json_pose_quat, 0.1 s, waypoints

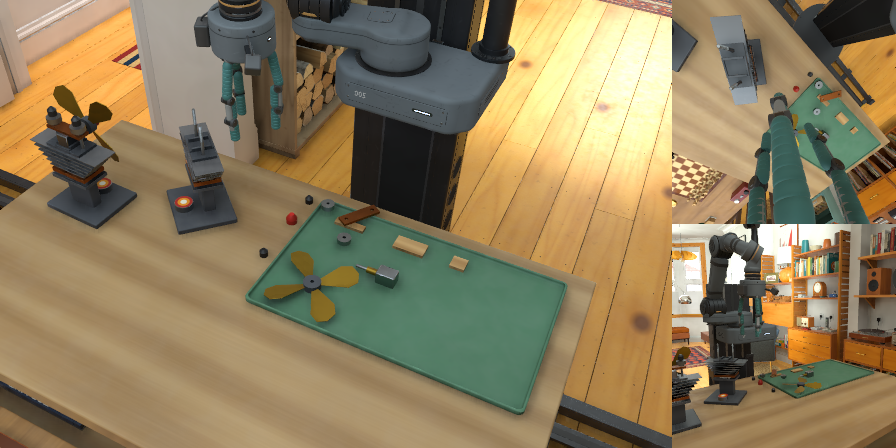R 416 -109 244, -4 0 -100, -99 10 4, 68. Base. Camera 1233 449 899, -67 -32 -67, -45 89 3
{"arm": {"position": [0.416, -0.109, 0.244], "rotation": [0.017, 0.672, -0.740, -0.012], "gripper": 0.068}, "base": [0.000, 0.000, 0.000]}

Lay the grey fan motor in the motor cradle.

{"arm": {"position": [0.421, -0.051, 0.225], "rotation": [0.024, 0.790, -0.613, -0.027], "gripper": 0.042}}
